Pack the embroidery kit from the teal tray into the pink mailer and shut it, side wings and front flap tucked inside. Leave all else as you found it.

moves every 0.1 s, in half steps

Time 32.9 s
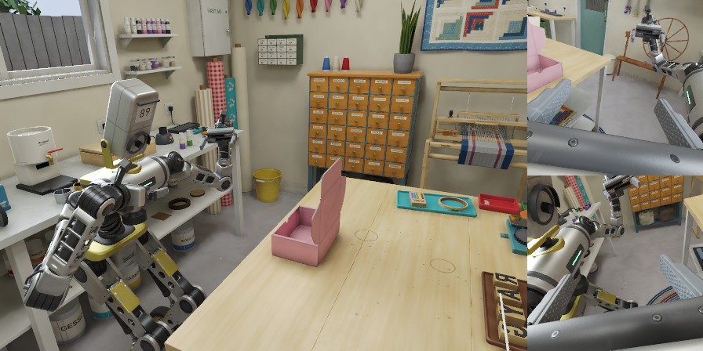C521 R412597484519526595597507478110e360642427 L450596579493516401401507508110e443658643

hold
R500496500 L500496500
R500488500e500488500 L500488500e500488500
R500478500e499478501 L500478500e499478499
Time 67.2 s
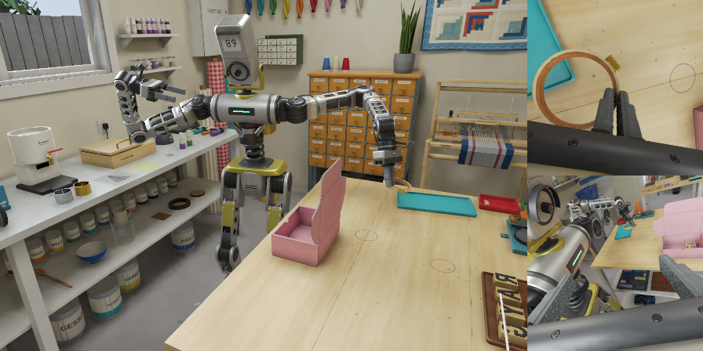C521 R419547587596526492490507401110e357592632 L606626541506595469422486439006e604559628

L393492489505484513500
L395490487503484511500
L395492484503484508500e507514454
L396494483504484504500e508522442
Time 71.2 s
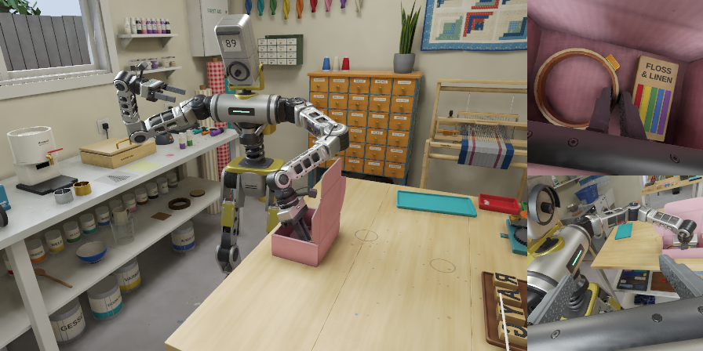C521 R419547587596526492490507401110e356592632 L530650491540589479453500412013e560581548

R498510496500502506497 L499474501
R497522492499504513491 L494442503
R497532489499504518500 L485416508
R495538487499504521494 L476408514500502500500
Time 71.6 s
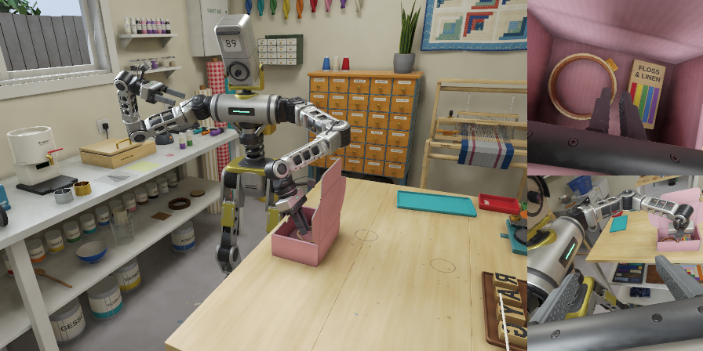C521 R419550586594532491488506401101e356591632 L529642492540589479453500412013e562577548

R495542485500506524500 L474416519503512497500
R495542485498506526494 L475432524505524494503e506464500
R494542486498506526500 L478456524505530494500
R494542486500506524494 L484476523507532495500
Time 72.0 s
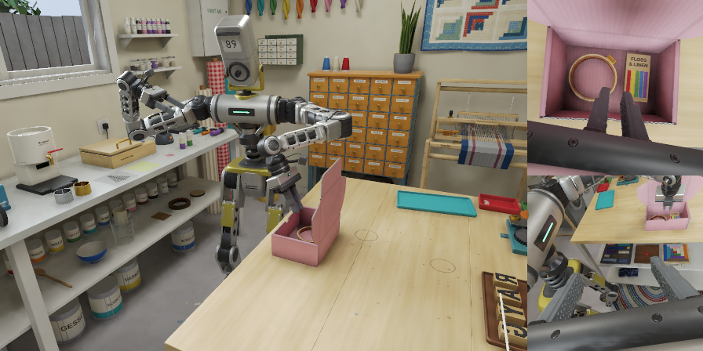C521 R417560583586549487483503401089e355589633 L523625496539589475442503419016e563570548

R494542486498506523500 L485486522507534495500
R494542486497506524495 L485488522507534495500
R492540485498506526500 L485490522507534495500
R492540485500506524494 L485490522507534493503
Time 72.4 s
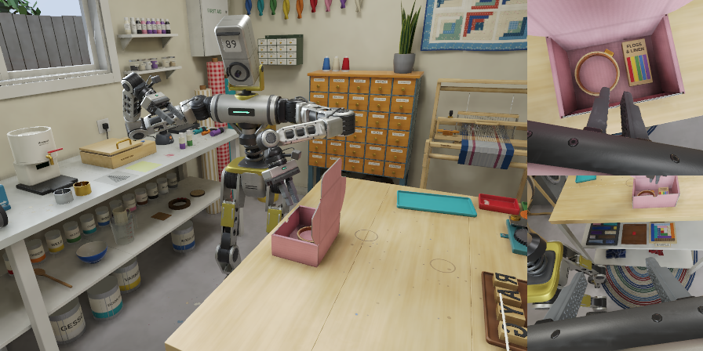C521 R416570579573565482478497402078e355588633 L519621502535589469421510439016e565568549

R494540486500506524500 L485490522507534493500
R492540485500506524494 L485490522507534495500
R492540485500506524500 L485490522507534495500
R492540485497506524494 L485490522507534495503
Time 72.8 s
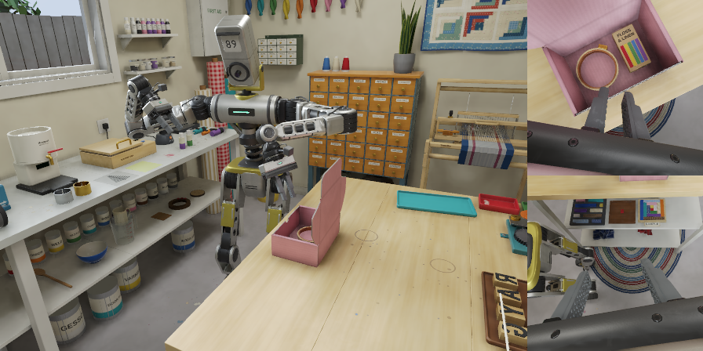C521 R414579576559578479475493404066e355587632 L516619507530589465409517463019e567567551

R491540486497506524500 L485488522507534495500
R492540488500506524494 L487488523505534494500
R492538488500506524500 L485490522505532494500
R491538486498508526494e499490499 L484490523507532495503
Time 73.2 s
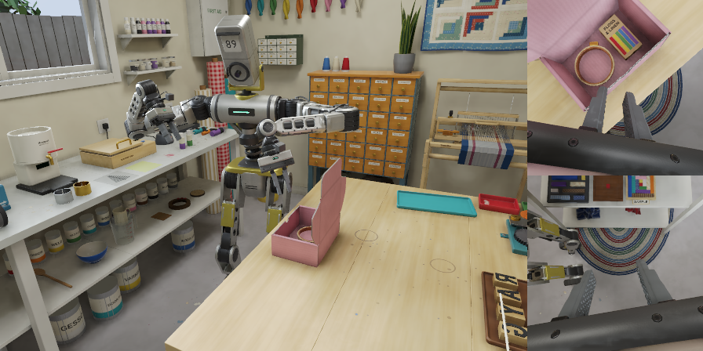C521 R412588573543587475472487405054e355587630 L513616512525589462403522489022e569566552

R491538486500508524500 L484488523507534495500
R491538486498506523495 L484490523507534495500
R492538485498504523500e501494490 L484492523507534495500
R491538486500506524495e498486493 L487490523505534494500
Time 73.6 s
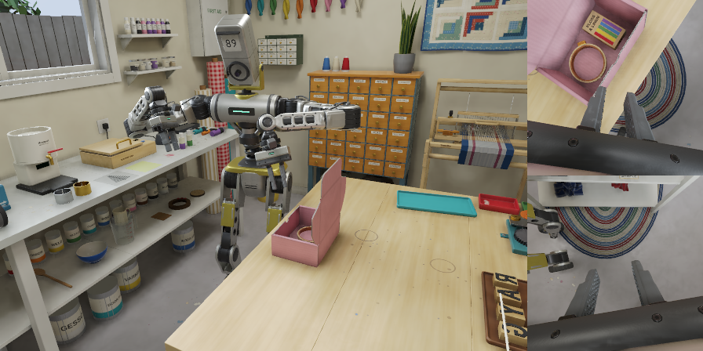C521 R410597570525593473471480406043e356585629 L509614518518590461405525516025e570564553

R491534489498506523500e504492487 L487488523505534494500
R494532489498504520497e505500486 L485488525508534494504
R494526489498504517500e505498486 L484490523508534494500
R495518493499504513500e502494491 L484490523507534495505
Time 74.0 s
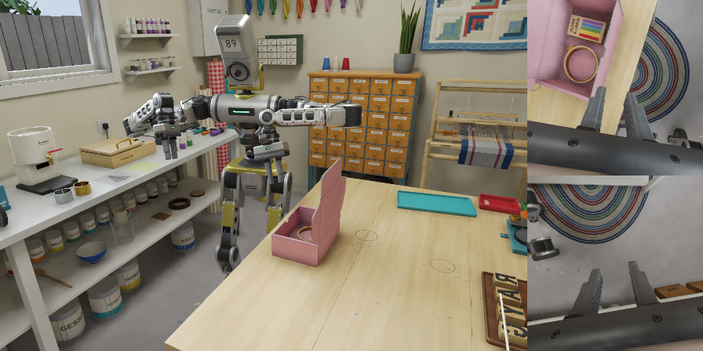C521 R409604567509595471471475408035e356584626 L506612523512592462414528542025e571563553

R497508497 L485490525507534495500
R499502499 L485490525507534495507
R500502500500500500500 L485490525505534494500
R500500500 L485490525505534494500
